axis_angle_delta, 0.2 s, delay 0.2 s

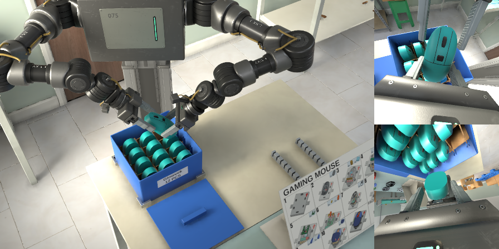R 421 68 1067, 0 70 -71, -100 0 0, 68. L 421 113 1030, 0 -71 -70, -100 0 0, 60. Base. Camera 1386 206 2078, -68 -1 -73, 0 100 -2

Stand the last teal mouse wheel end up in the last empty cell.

right position: 0.0 0.0 -0.2; rotation: -0.02 0.19 -0.98 0.4; gripper: 4.5
left position: 0.0 -0.1 0.1; gripper: 5.0
base: 0.0 0.0 0.0
